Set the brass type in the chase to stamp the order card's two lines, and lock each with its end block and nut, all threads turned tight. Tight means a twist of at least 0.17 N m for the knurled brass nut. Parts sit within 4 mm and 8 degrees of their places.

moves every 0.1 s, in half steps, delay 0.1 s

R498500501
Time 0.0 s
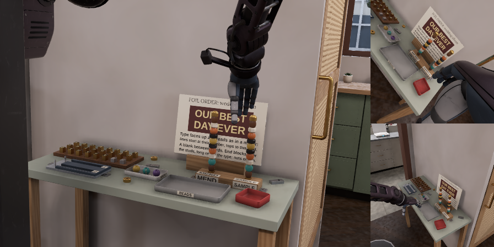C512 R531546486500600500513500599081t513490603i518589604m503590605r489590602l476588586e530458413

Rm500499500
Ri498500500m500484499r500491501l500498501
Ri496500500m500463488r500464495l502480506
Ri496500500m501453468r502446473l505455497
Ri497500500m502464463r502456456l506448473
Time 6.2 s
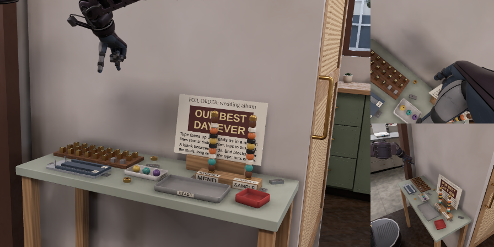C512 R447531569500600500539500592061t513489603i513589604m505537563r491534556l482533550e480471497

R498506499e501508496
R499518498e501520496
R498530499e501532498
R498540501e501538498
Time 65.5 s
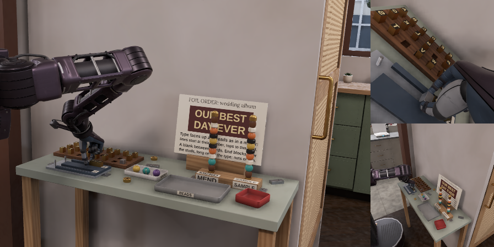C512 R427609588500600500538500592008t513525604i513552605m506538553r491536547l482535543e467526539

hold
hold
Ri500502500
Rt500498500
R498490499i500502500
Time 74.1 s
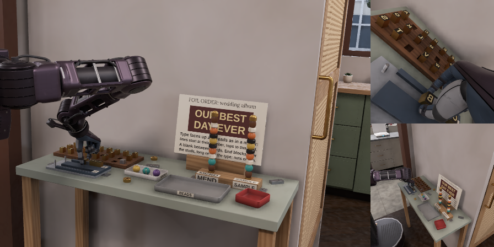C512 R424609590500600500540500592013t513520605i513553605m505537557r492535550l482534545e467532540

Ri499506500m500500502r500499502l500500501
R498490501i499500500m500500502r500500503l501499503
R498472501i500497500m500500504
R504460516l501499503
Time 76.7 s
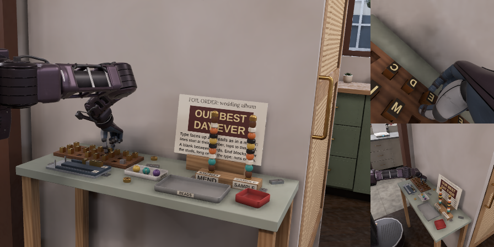C512 R437609627500600500540500592014t513521605i513558605m506537562r492534555l482533550e456537550

hold
Rt500506500i500495500
hold
Ri500495500
Rt501506498i501494498
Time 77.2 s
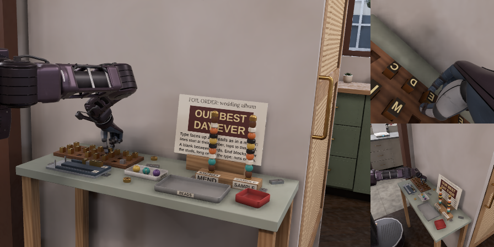C512 R437609626500600500540500592009t513525605i513555606m506537562r492534555l482533550e456538549

Rt501512496i502488496m500500498r500500498l500500498
Rt501514495i502486495m500500497
Rt501516495i502485495r500500497
Rt501516494i503484494m500500497l501500498
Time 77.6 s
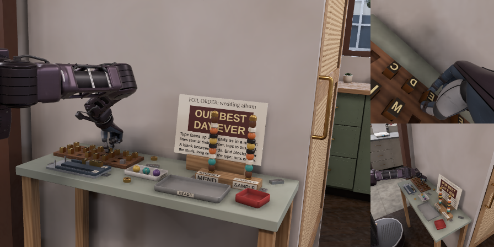C512 R437609626500600500540500592005t513527604i513553605m506537561r492534554l482533549e456538549

R498496499t502517494r500500498
R498476499m500500497r500500498l501500498
R495454495i502483494r500500498l500500498
R485448473
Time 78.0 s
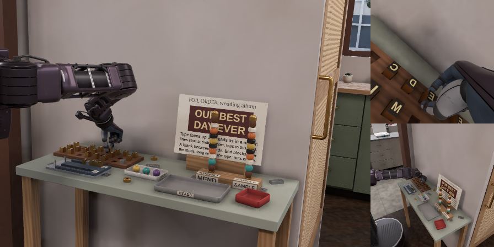C512 R437608627500600500540500592005t513528604i514553605m506537558r492533552l483533547e456537549

R470456446i502484494m500500498r500500498l500500498
R456470415t502515495m500500498r500500498
R445480393t501514495i502486495m500500498l500501498
R441492384498498499500m500500498r499501499
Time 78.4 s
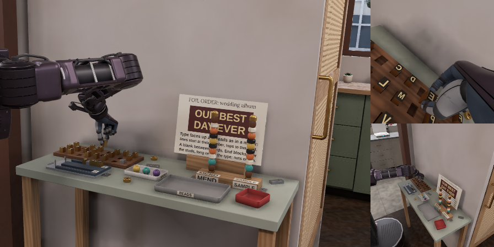C512 R432599617500600501540500592005t513527604i513553605m506537555r492533549l482533545e461529545

R442500388t501513496i502487496m500501498
R453512408l500501499e504494495
R465522432r500501499e492488506
R480530459t501512496i502488496e492496508
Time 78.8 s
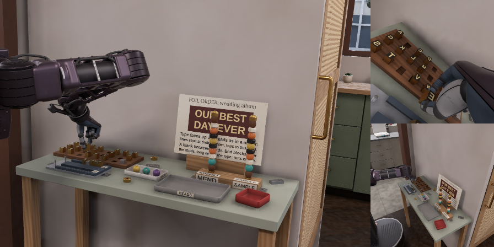C512 R422599596500600501539499592006t513527604i513553605m506538553r491534548l482534543e465527541

R495532482t501511496r500501499e496510505
R499524496t501511497i502489497r500501499
R500510500t501510497
Rt501512496i502488496r500501500
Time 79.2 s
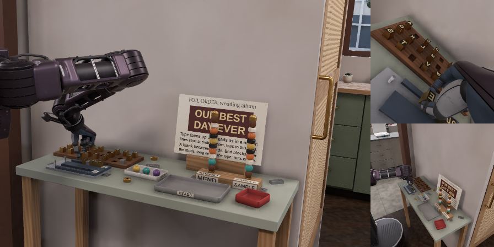C512 R420604591500600500539500592006t513527604i513553605m506538553r492535547l482535543e464528542

hold
Rt500510497i501490497
R498502499
R499506498t501510497
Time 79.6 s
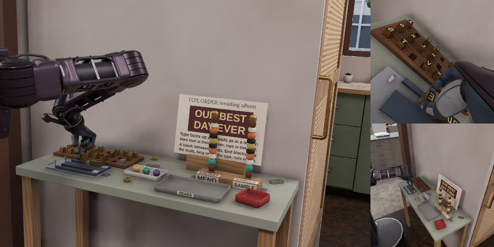C512 R420605591500600500539500592006t513527604i513553605m506538553r492536547l482535543e464528542

R499512498
R499516498
R501516498
R503512497
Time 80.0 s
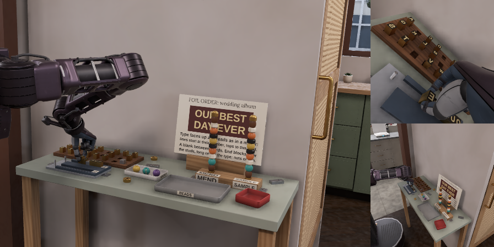C512 R420607591500600500539500592006t513527604i513553605m506538553r492536547l482535543e464530543

Rt501509498i502491497
hold
R500500500i501491497
Rt500509497
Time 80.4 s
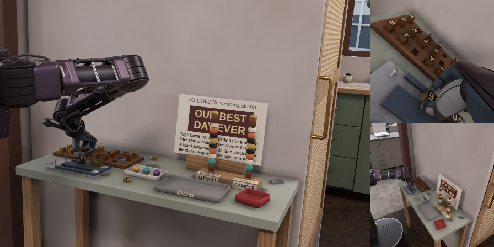C512 R421609591500600500539500592006t513527605i514553605m506538553r492536547l482535543e465531542

hold
Rt500507498i501494498
Rt500502500i500498500
Rt500499500i500501500
Rt500497500i500503500
Rt500496500i500504500
hold
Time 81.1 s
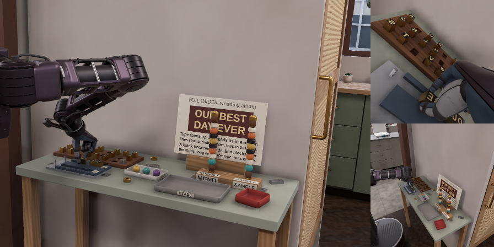C512 R421609591500600500539500592010t513524605i513554605m506538553r492536547l482535543e465531542

Rt500497500i500503500
hold
R496496499t500499500i500502500
R496482499i500501500
R495464505t500499500i500499500m500499502r500500501l500500501
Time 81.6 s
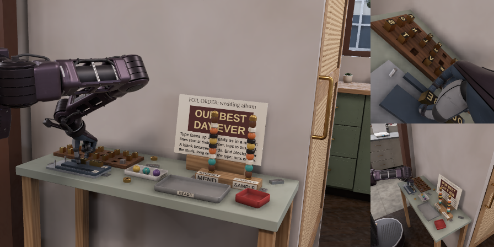C512 R421608591500600500539500592015t513521605i513558605m506538553r492536547l482535543e465531542

R478460525i500499500m500499505l500499503
R457464550m500498506r500498505l500498505
R432476578m500499506r500499503l500499503
R418484597m499500505r500498504
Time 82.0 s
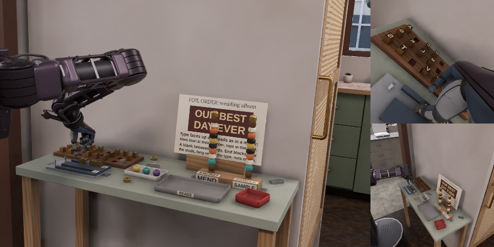C512 R417602595500600500539500592014t513520605i513557605m506537557r492535549l482534545e461527545

R411494602t500501500m500500502r500498503l500500501
R414502598m500500502r500499503e406530554
R432514578m500500501e428554540
R451524557r500501502l501499503e450570521
